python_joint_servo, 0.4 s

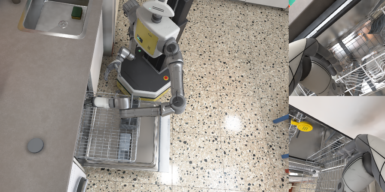R joints -21 9 -50 128 -38 -42 136, 420 4 208, 55 83 -10, 74 -54 -40, 104, tips 9 -10 133, 25 112 135, 6 113 135, -11 113 131. L joints 69 69 -77 94 -58 -3 149, 737 156 405, 52 -41 -75, -59 45 -67, 24, tips 15 -31 134, 25 -71 136, 7 -71 135, -11 -71 131. Torso joints 372. Camera 977 669 1769, -37 -22 -90, -74 66 14
right.servo_j([-0.360, 0.163, -0.869, 2.241, -0.670, -0.725, 2.371])
right.gripper.move(0.104)
right.move_thumb(0.009, -0.010, 0.133)
right.move_index(0.025, 0.112, 0.135)
right.move_middle(0.006, 0.113, 0.135)
right.move_ring(-0.011, 0.113, 0.131)
left.servo_j([1.199, 1.199, -1.342, 1.647, -1.019, -0.059, 2.600])
left.gripper.move(0.024)
left.move_thumb(0.015, -0.031, 0.134)
left.move_index(0.025, -0.071, 0.136)
left.move_middle(0.007, -0.071, 0.135)
left.move_ring(-0.011, -0.071, 0.131)
torso.move(0.372)

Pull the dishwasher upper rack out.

right.servo_j([-0.362, 0.164, -0.867, 2.236, -0.672, -0.717, 2.373])
right.move_middle(0.007, 0.113, 0.135)
left.servo_j([1.289, 1.025, -1.455, 1.489, -0.949, -0.117, 2.556])
left.gripper.move(0.025)
left.move_thumb(0.015, -0.030, 0.134)
left.move_middle(0.006, -0.071, 0.135)
left.move_ring(-0.011, -0.072, 0.131)
torso.move(0.374)
